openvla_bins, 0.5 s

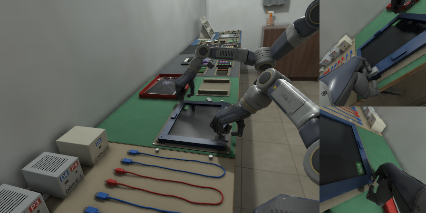R 127 -37 1043, 10 90 42, -90 26 -35, 10, tips 18 29 106, 18 64 107, 7 44 74, -10 40 66, -21 39 59. L 232 102 738, 6 89 45, 94 10 -32, 15, tips 17 -25 107, 18 -66 102, 6 -44 74, -10 -40 65, -22 -39 60. Base. Camera 444, -10 -90 -42

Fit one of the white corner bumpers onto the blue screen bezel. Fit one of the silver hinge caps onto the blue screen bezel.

130 143 135 128 128 128 28 128 128 128 128 129 129 128 128 128 128 128 128 128 128 128 124 108 120 128 128 128 49 128 128 128 127 126 131 128 128 128 128 128 128 128 128 128 128 128 128
